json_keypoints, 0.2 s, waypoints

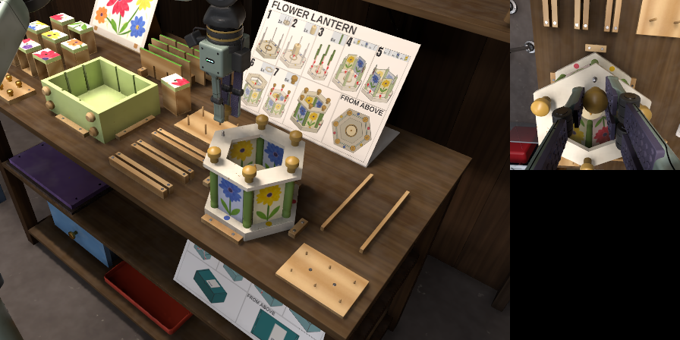R 600 -295 205, 0 0 -100, 94 -33 0, 23. Camera -140 -526 701, 75 17 -64, 25 -97 4
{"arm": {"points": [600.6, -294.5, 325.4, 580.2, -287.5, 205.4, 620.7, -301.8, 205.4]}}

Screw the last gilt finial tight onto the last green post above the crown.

{"arm": {"points": [600.3, -293.1, 317.4, 590.7, -289.8, 197.4, 609.8, -296.6, 197.4]}}
